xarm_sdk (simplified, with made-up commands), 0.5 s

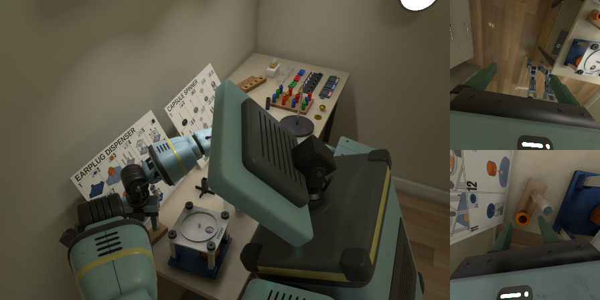R 602 -18 91, -1 0 -100, -89 -47 1, 52. L 398 291 356, 0 -1 -100, 0 -100 1, 110. Base. Camera 41 583 1048, 33 -70 -63, -91 -43 1
right.set_servo_cartesian([602.5, -18.0, 90.6, 179.4, 0.0, -62.3])
right.set_gripper_position(404)
left.set_servo_cartesian([397.8, 291.0, 355.9, 179.6, -0.1, 0.1])
left.set_gripper_position(850)
base.move(0.0, 0.0, 0.0)

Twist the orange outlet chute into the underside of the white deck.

right.set_servo_cartesian([605.7, -14.7, 74.2, 179.6, 0.0, -62.3])
left.set_servo_cartesian([397.8, 291.1, 355.8, 179.6, 0.0, 0.1])
base.move(0.1, 0.2, 0.0)
